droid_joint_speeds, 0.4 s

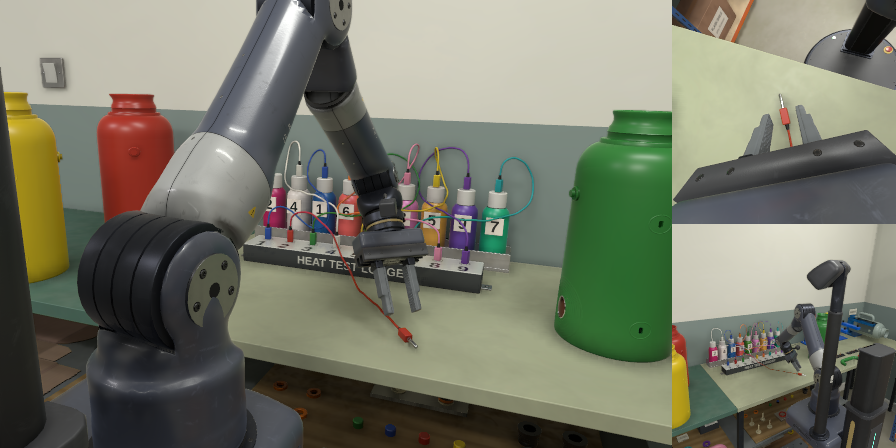R joints 9 47 83 -25 77 -34, 438 -151 53, -46 -35 -82, -60 80 -1, 36. Torso joints 432. Base. Camera -308 -289 375, 92 31 -25, 32 -95 2

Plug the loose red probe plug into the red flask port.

[0.02, 0.03, 0.00, 0.00, 0.01, 0.00, 0.68, 0.000, 0.000, 0.000, 0.000]
